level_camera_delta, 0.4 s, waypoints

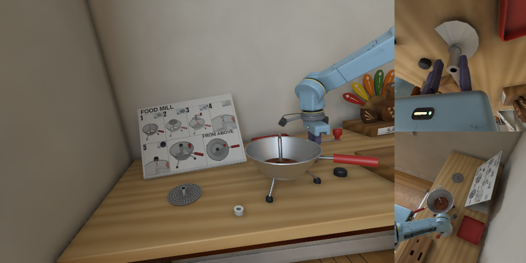R 368 275 600, 0 100 1, 18 -1 98, 34. Camera 338, -4 26 96, 99 17 0

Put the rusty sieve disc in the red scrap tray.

R501494502500500500503
